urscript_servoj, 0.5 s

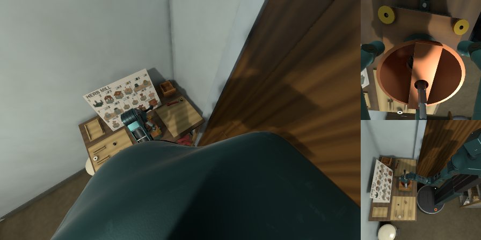R joints -2 8 115 -13 -87 -162, 461 -10 952, -2 1 -100, -94 34 3, 119, tips 0 -68 152, 59 34 152, -58 34 152. Torso joints 768. Base. Camera 83 -34 1642, 38 -25 -89, -55 -84 0
servoj([-0.0349, 0.1413, 2.0146, -0.2299, -1.5200, -2.8238])
rq_move(50)
set_thumb([0.000, -0.068, 0.152])
set_index([0.059, 0.034, 0.152])
set_middle([-0.058, 0.034, 0.152])
set_torso([0.768])
set_base([0.000, 0.000, 0.0000])

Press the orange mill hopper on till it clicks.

servoj([-0.0347, 0.1989, 2.1002, -0.2304, -1.6593, -2.8566])
set_thumb([0.000, -0.068, 0.153])
set_middle([-0.059, 0.034, 0.152])
set_base([0.000, 0.000, 0.0002])
